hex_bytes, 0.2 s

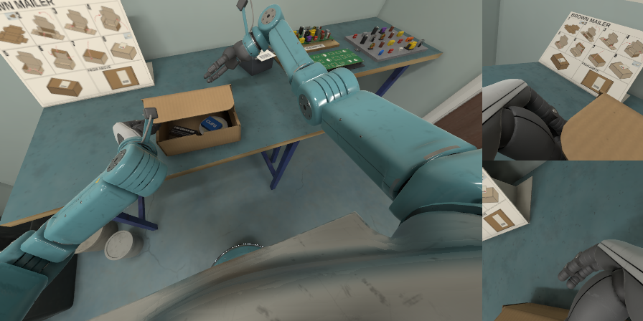R -100 304 502, -76 23 -61, -31 70 65, 69, tips 15 5 124, 21 89 126, 4 89 125. L -241 328 305, 15 54 83, 98 0 -18, 0, tips 16 -36 125, 21 -53 126, 4 -50 124. Base. Camera 1218, 0 86 50, 100 0 0

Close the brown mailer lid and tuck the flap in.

79D85988A82F7F8806486800800800800800800800800800800800800800800800FFF7EE80A800800800800800800800800800800
